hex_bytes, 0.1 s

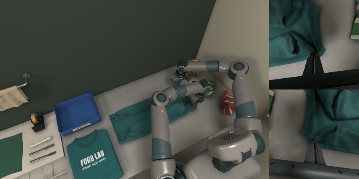R 312 1087 835, 0 100 0, -91 0 -42, 4. L 413 1086 651, 0 100 0, 91 0 42, 4. Base. Camera 1119, -3 79 61, 100 4 0

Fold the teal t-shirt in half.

7FF831778800800800FFF7FF7CA7817E27FF7FAFFF800800800
